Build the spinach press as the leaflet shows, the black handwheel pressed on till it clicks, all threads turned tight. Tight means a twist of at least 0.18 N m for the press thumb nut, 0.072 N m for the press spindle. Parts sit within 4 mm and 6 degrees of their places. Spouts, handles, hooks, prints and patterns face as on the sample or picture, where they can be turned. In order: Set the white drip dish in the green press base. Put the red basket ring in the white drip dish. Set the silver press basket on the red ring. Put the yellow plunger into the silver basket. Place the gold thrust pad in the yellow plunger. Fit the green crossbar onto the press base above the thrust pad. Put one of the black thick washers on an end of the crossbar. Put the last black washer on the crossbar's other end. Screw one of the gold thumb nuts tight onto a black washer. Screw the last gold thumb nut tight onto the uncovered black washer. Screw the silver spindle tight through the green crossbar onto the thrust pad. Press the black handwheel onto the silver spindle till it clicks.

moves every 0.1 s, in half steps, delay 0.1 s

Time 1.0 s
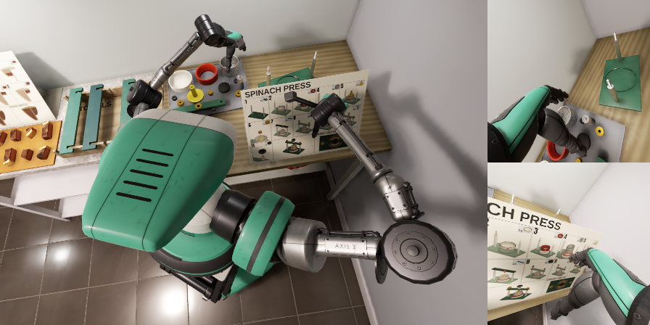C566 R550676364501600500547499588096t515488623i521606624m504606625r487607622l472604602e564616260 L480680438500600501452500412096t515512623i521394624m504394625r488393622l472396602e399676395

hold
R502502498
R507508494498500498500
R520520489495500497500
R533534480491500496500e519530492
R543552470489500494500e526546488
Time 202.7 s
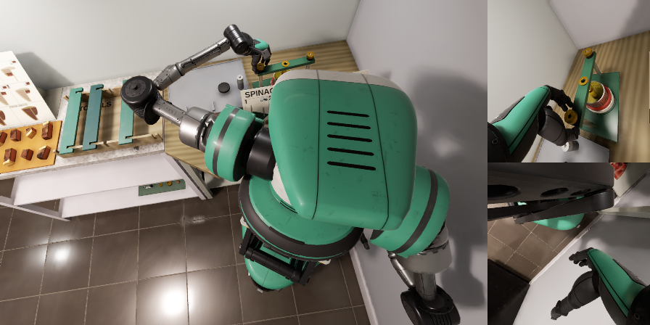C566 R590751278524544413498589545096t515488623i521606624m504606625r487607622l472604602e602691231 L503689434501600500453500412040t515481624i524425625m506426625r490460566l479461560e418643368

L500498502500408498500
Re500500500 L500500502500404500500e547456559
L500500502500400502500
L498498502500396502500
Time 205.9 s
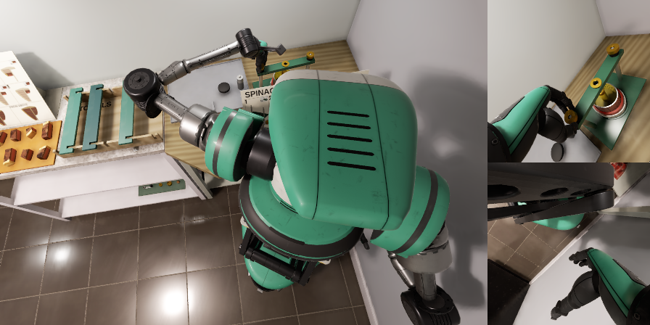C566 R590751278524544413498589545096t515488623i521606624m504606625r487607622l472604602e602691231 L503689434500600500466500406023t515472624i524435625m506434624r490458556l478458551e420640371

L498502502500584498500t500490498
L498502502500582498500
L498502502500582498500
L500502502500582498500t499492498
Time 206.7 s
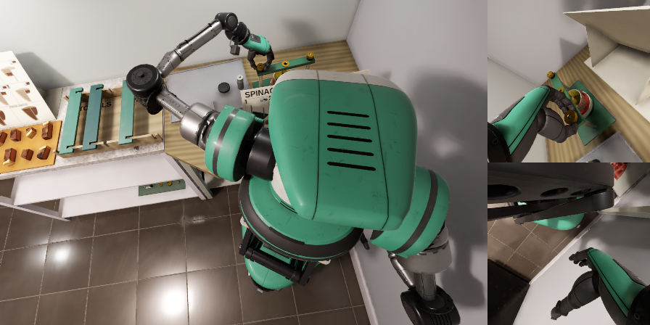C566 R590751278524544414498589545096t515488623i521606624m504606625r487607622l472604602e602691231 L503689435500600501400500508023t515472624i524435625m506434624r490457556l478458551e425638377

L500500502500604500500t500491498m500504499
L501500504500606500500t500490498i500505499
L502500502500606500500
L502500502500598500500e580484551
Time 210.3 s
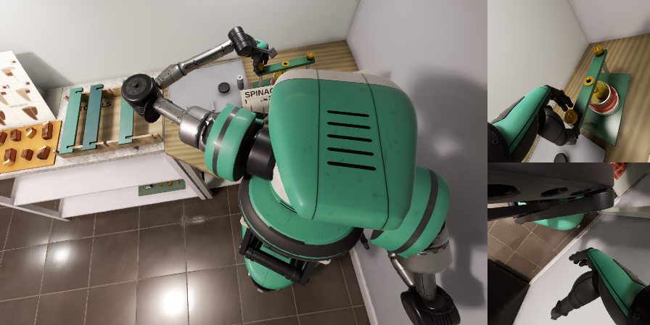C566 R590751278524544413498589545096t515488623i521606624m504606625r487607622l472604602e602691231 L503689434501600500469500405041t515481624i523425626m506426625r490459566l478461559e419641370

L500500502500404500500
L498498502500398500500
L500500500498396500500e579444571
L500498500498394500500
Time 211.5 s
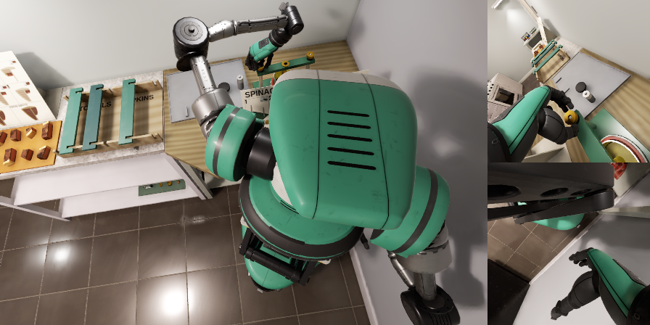C566 R590751278524544413498589545096t515488623i521606624m504606625r487607622l472604602e602691231 L503689435501600500600499508030t515475624i523431626m506430625r490460566l479461559e457623396

Lt500501500i500502499m500501500
Lt500497499i500502499m500501499r500500499l500500499
Lt501493499i500504499m500502499r500500497l501500497
Lt501489498i500506499m500505499
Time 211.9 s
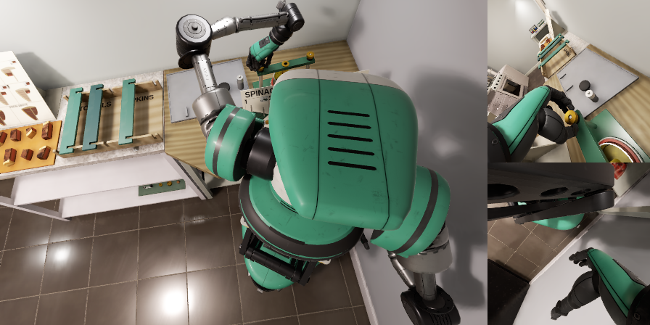C566 R590751278524544413498589545096t515488623i521606624m504606625r487607622l472604602e602691231 L503689435501600500599499512026t515474624i523434625m506432624r490460565l479461559e458622397

Lt501488498m500505499r500500497l501499497
L498500498502512500500t502480494i499510497m500507497r500500497l501500497
L498500500502528500500t502479493m500508497l501500498
L498500500500550500500t502480494i498511497r500500497l500500498
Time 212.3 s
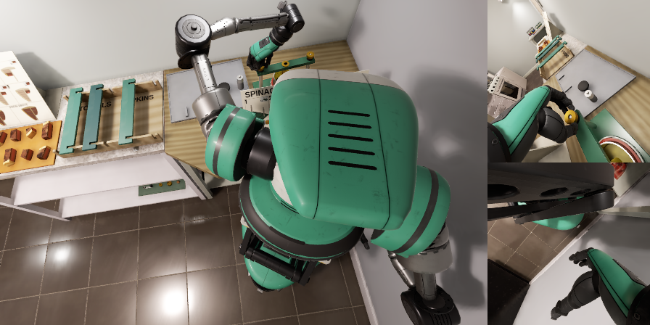C566 R590751278524544413498589545096t515488623i521606624m504606625r487607622l472604602e602691231 L503689435501600501600499503022t515472624i524436625m506435624r490460561l479461555e456622396

L498500500500570500500t501482495i498509498m500506498l500500498e467492483
L498500498500588500500t501484495r500499497
L498500498502600500500t501486496i499507498m500504499r500499497l500499498
L498500498502606502500t501489498i499505499m500503500e422518459
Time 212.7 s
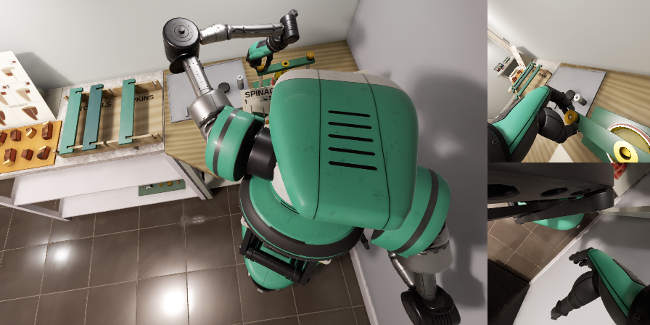C566 R590751278524544413498589545096t515488623i521606624m504606625r487607622l472604602e602691231 L503689435501600500584499446022t515473624i523436625m507435624r490459558l479461553e446622391

L500502498502608502500t501491498m500502500r500499498e410542451
L500502500500608500500t500492498i500504499m500501500l500499499e403570442
L498502500500608500500t500494499i500504499r500499499
L498504500500606500500t500496499i500503499m500501500r500499500l500499500
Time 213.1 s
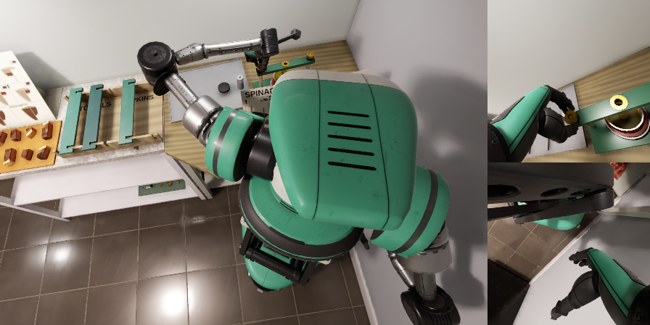C566 R590751278524544413498589545096t515488623i521606624m504606625r487607622l472604602e602691231 L503689434501600499521499402023t515473624i524435625m507434625r490458557l478459551e428633380

L500504500502602500500t500494499i499504499r500500502l500500502
L500504500502596500500t501486496i499508498m499505498
L498504500500592500500t502476492i498513496m499510496
L498506500500588500500t503470489i498516495m499513495r499499499l501500500
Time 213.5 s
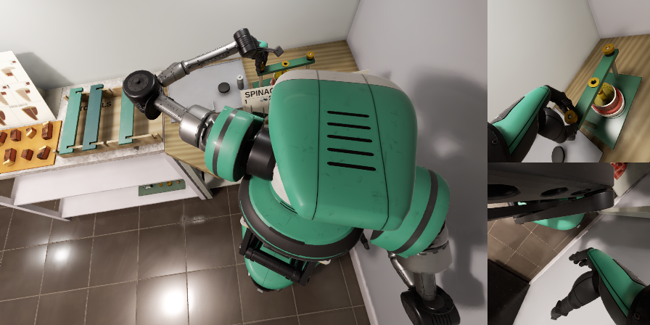C566 R590751277524544413498589545096t515488623i521606624m504606625r487607622l472604602e602691231 L503689434500600500453500412022t515472624i524435625m506435625r490458558l478459553e419642369

L498504502500586498500m500513495l501499499
L498504502500584498500i497516495m500513495r500499498l500499498
L498504502498584498500t502472490i497515495
L498504500498586500500t502475491i497513496m499511496
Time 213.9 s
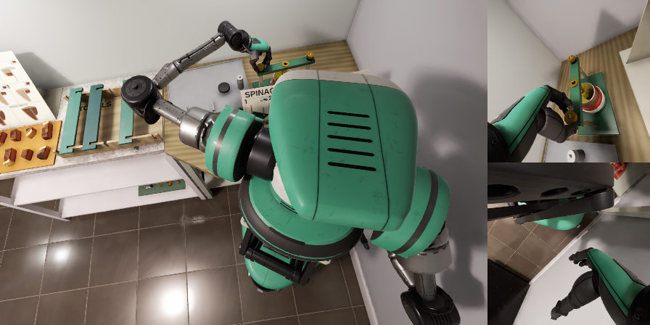C566 R590751277524544414498589545096t515488623i521606624m504606625r487607622l472604602e602691231 L503689434500600501411501454021t516471624i524436625m506435624r490457557l478458551e419642369

L500504502500590500500t501477492i498513496m499510496
Re502500500 L500504502500590498500t501480494i499511497m500509497e537466548
L500504500500586498500t500481494m500507497
L500504500500570498500t498482495i499511497m500506498
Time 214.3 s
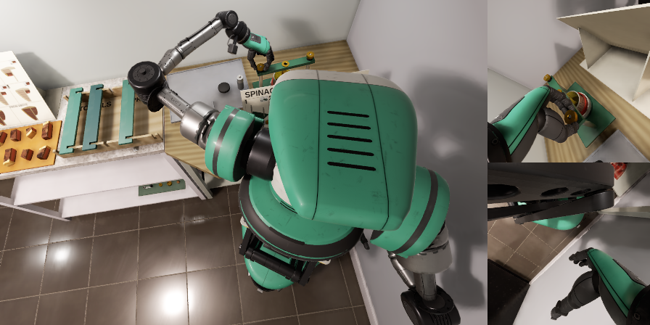C566 R590751278524544413498589545096t515488623i521606624m504606625r487607622l472604602e602691231 L503690435501600501401501515021t518471624i524435626m506436624r490457556l478458551e426636378

L500502498498550500500t497484495m500505498
L500502498498528500500r499500499
L500502498498512500500t496484495
hold
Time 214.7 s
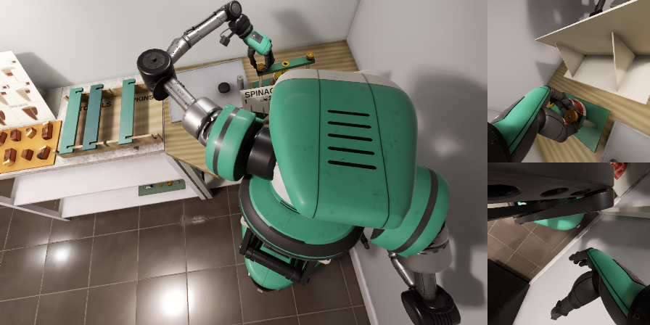C566 R590751278524544413498589545096t515488623i521606624m504606625r487607622l472604602e602691231 L503690435501600501407501537020t518471624i524436626m505436624r490457556l478458551e430635382

Lt495483494i498511496m501505498
Lt495481494i498512496m501506498
L500502498500508500500t497473489i497517494m501510496
L500502498500520500500t497470488i497518494m500512496
L500502498500536500500i497518493m500512495
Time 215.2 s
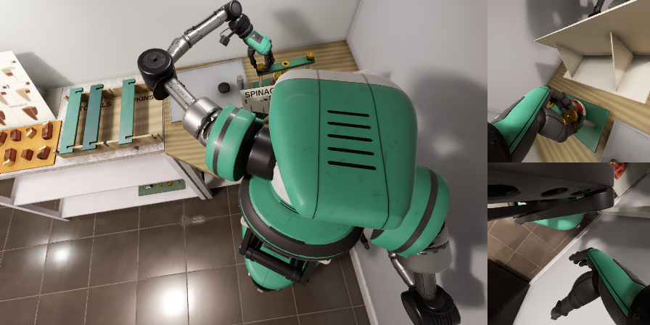C566 R590751278524544413498589545096t515488623i521606624m504606625r487607622l472604602e602691231 L503690435501600501408501539020t518471624i524436625m505436624r489457556l478458551e431634383

L500502498498548500500e537484528
L500502498498546500500t496472489i497517494m501511496
L500500498500534502500t495473489i497516494m501510496
L499500496500520500500t495474491i497515495m501508497
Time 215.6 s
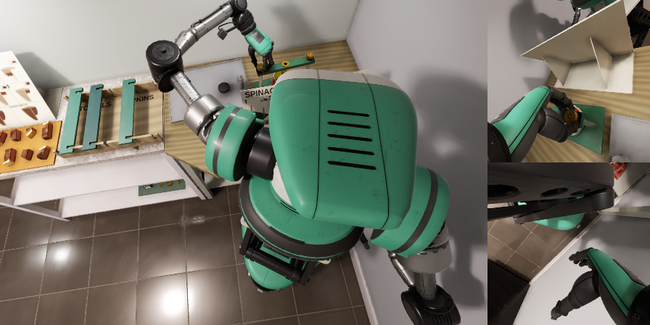C566 R590751278524544413498589545096t515488623i521606624m504606625r487607622l472604602e602691231 L503690435501600500424501565019t518471624i524436625m505437624r489457556l478458551e438632388

Lt494475491
Lt494476491m501507497
Lt493477491i498514495
Lt493477492
L498502498500514502500
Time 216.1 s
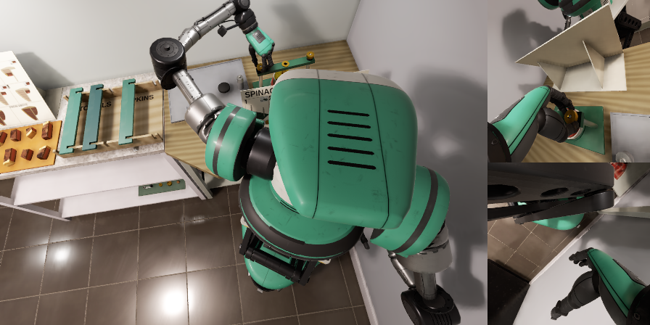C566 R590751278524544413498589545096t515488623i521606624m504606625r487607622l472604602e602691231 L503690435502600500428501569020t518471624i524436625m505437624r489457556l478458551e438632389

L498502498500528502500t492477492
L498502498500536500500
L498500498498536500500t493476491
L498500498498526500500
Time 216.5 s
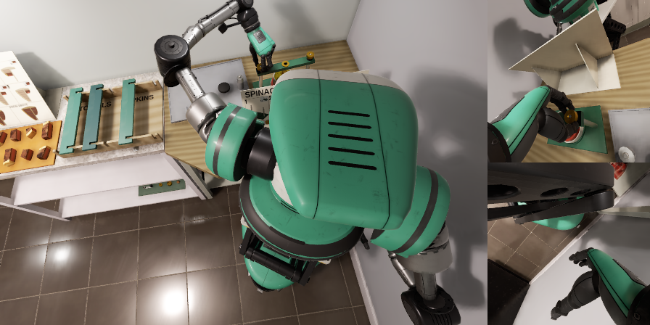C566 R590751278524544413498589545096t515488623i521606624m504606625r487607622l472604602e602691231 L503690435501600501442500581020t517472624i524435625m505437624r489457556l478458551e443631392

Lt493475491i498516495
L495500497500506500500t492474490
Li498517494m501508497
hold
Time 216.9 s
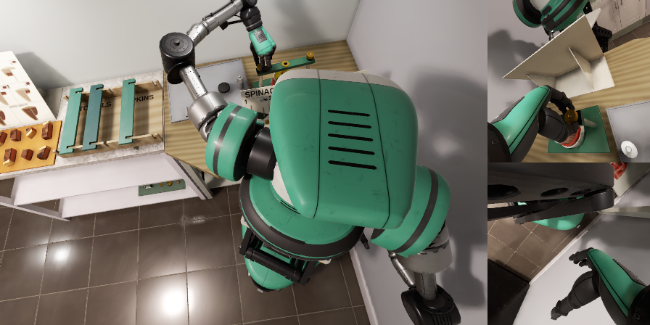C566 R590751278524544413498589545096t515488623i521606624m504606625r487607622l472604602e602691231 L503690435502600500448501585020t517471624i524435625m505437624r489457556l478458551e444631393

Lt492474490i497516494m501507497
L495500497500514502500
L495500497500528502500e522490510
L496500499500536500500m501509497
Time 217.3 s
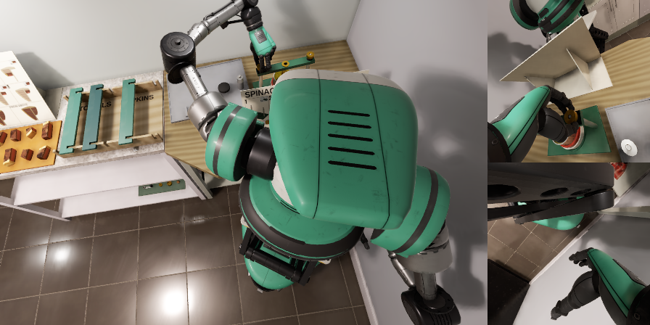C566 R590751278524544413498589545096t515488623i521606624m504606625r487607622l472604602e602691231 L502690435501600500456500590021t515471624i523436625m505435624r489457556l478458551e446631393

L500500500500536500500t494472489i498516495m501512496
L504500501500526500500m501514495
Li499512496
Lt494474489i499511496
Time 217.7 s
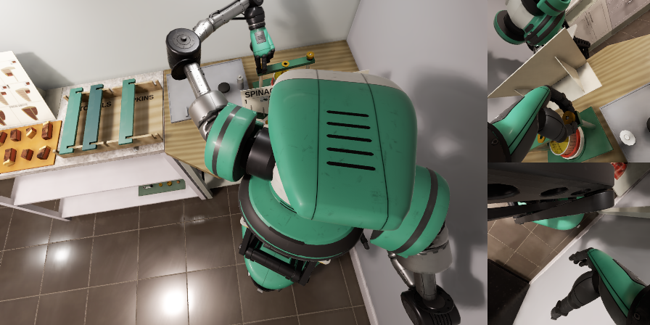C566 R590751278524544414498589545096t515488623i521606624m504606625r487607622l472604602e602691231 L501690435501600500472500596019t515471624i523440624m507433625r489457556l478458551e449630395

Lt494475491i499510497m499513495
Lt496480493i499507498m499511496
Lt497491498i499503499m499505499
L508498501t500501500i500500499m500499500
L509496503500492500500i500499500
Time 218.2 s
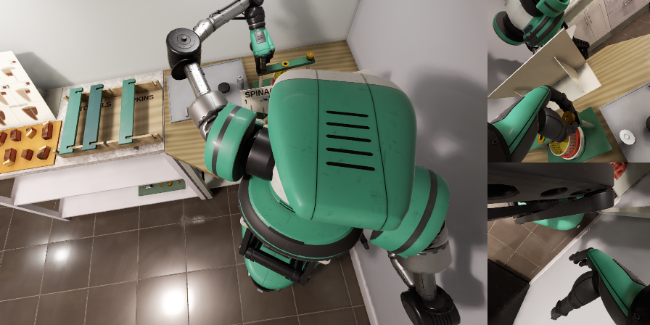C566 R590751278524544414498589545096t515488623i521606624m504606625r487607622l472604602e602691231 L501690435501600500472500596020t515471624i523439625m507433626r489457556l478458551e449630395

L511496502500480500500t499501500i500499500m500498500
L509496503500462500500t498501500i500498500m500498500
L506496501500444500500t498504500i499496500m500496500r500500501e462502478
L504498501500428500500t499505500i499493500r500501502l500500503
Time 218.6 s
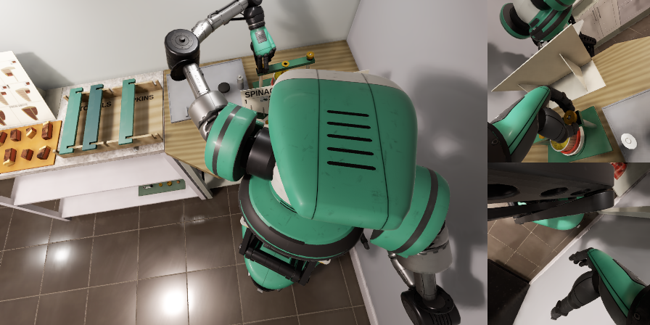C566 R590751278524544413498589545096t515488623i521606624m504606625r487607622l472604602e602691231 L502690435500600500455500589026t515474624i524435625m508430626r489457556l478458551e445631393

L502498500500420498500i499493500m499498499r500502506l501502505
L500498500500424498500t500502500r500501504l501502506e440510458
L498500498500432500500t500497500i500500501m499503500r500501508l501502506
L500498500500448500500t500494500i500503500m499505500
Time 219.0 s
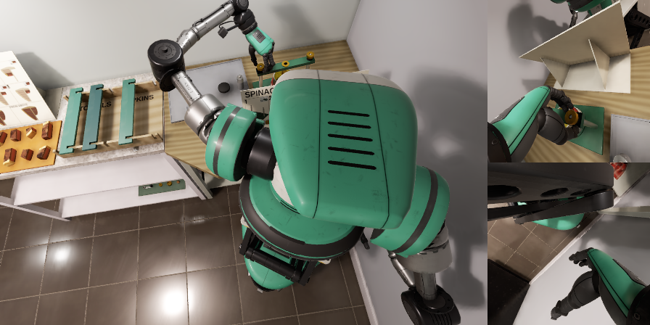C566 R590751278524544413498589545096t515488623i521606624m504606625r487607622l472604602e602691231 L503690435500600500415500553035t515478624i523428625m507428625r490459561l478460556e433633385

L500500500500466498500i501504500
L502498502500482498500t500499500i500501500m500501500
Lt501495499i500502500m500501500r500500499l501500499
Lt501491498i499504499m500503499r500500497l501500497
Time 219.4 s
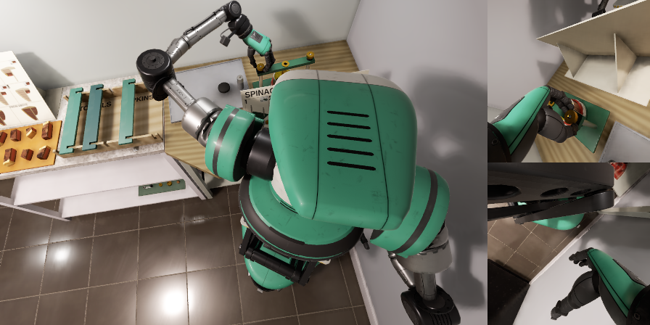C566 R590751278524544413498589545096t515488623i521606624m504606625r487607622l472604602e602691231 L503690435501600500406501533028t515475625i524431625m506432625r490459566l478461559e430634382

L500500498t501489497i500505499m500504498
Lt501488497i500505499m500504498r500500497
L500500498500510500500t502475491i499511497m500510496r500500497l500500498
L500502498502522500500t505461482i498518494m499517493l500500498
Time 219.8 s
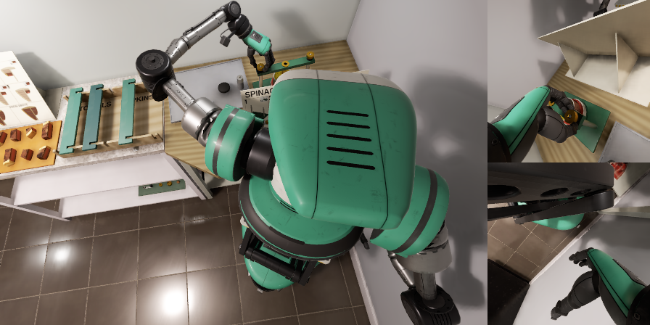C566 R590751278524544413498589545096t515488623i521606624m504606625r487607622l472604602e602691231 L502690435501600500406501533023t515472624i524434625m506434624r490460563l479461557e430634382

L502502498502540500500t505461481i497518493m499518492r500500497l501499498
L502502498500556502500t504460481i497520493m499519492r500499497l501499498
L502502498500554502500t502461481l500499498e544482533
L500502498500540500500t499462482m501516493r500499497l500500498
